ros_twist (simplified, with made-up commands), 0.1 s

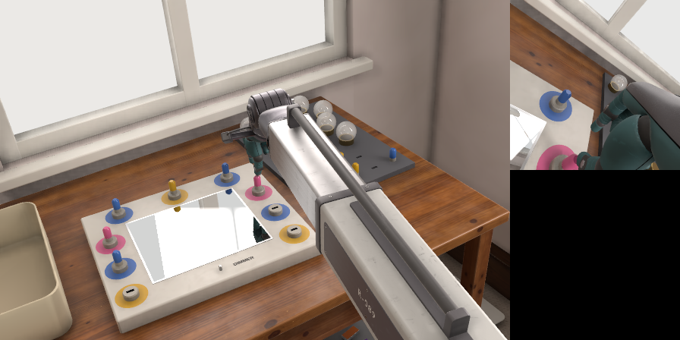R 732 -439 878, 6 -4 -100, 80 -59 7, 12, tips 15 26 122, 15 72 123, 6 35 83, -8 30 75, -18 31 67. Base. Camera -5 374 1566, 57 -62 -54, -78 -62 -10

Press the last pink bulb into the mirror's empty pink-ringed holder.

twist: {linear: {x: -0.014, y: 0.016, z: -0.044}, angular: {x: 0.00, y: 0.00, z: 0.00}}
gripper: {position: 0.011}
thumb: {thumb_x: 0.000, thumb_y: 0.000, thumb_z: 0.000}
index: {index_x: 0.003, index_y: -0.026, index_z: 0.001}
middle: {middle_x: 0.000, middle_y: 0.000, middle_z: 0.000}
ring: {ring_x: 0.000, ring_y: 0.000, ring_z: 0.000}
little: {little_x: 0.000, little_y: 0.000, little_z: 0.000}
cmd_vel: {linear: {x: 0.000, y: 0.000}, angular: {z: 0.00}}
